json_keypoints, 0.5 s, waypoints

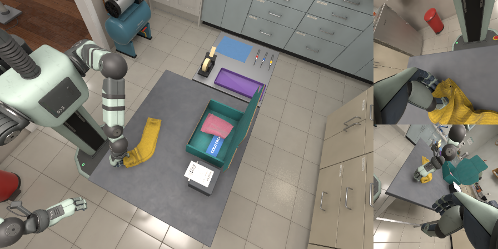R 421 -300 155, 0 1 -100, 42 91 1, 40, tips 13 13 104, 17 66 105, 3 65 105, -10 66 102. L 405 -46 19, 22 30 -93, 54 76 38, 29, tips 13 -18 105, 18 -59 105, 4 -60 105, -11 -60 102. Base. Camera 758 -142 929, -18 41 -89, 86 50 5
{"right": {"points": [421.1, -300.5, 275.3, 408.8, -326.9, 155.1, 434.0, -272.5, 155.5], "thumb": [12.8, 13.0, 104.3], "index": [17.5, 65.7, 104.9], "middle": [3.4, 65.3, 104.9], "ring": [-10.5, 66.3, 101.7]}, "left": {"points": [378.8, -82.9, 130.2, 418.2, -27.7, 28.2, 391.8, -64.9, 9.8], "thumb": [12.9, -18.0, 104.6], "index": [17.6, -59.4, 105.2], "middle": [3.5, -60.2, 105.3], "ring": [-10.6, -59.7, 102.4]}, "base": [0.0, 0.0, 0.000]}

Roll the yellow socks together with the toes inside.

{"right": {"points": [421.4, -300.7, 275.3, 408.9, -327.1, 155.1, 434.2, -272.6, 155.5], "thumb": [12.9, 12.8, 104.3], "index": [17.4, 65.8, 104.8], "middle": [3.5, 65.3, 104.9], "ring": [-10.4, 66.5, 101.7]}, "left": {"points": [382.8, -77.0, 127.8, 417.9, -28.1, 22.7, 400.3, -53.1, 10.4], "thumb": [13.1, -26.1, 104.6], "index": [17.6, -51.4, 105.2], "middle": [3.6, -50.7, 105.3], "ring": [-10.6, -51.3, 102.4]}}
